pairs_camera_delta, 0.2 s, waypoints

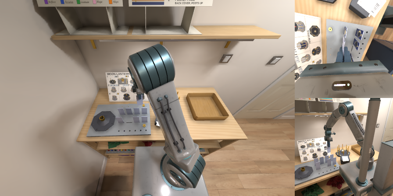R -59 -4 746, 0 66 75, 27 72 -64, 2. Base. Head -1 49. Camera 811, 0 -66 -75

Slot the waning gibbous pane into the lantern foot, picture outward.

position x=+48 y=-40 z=+21 rotation rx=+0.0 ry=-4.6 rz=-5.3 grip=-2 | base forward=+0 left=+0 turn_left=+0.0 | head pan=+0.0 tilt=-0.1
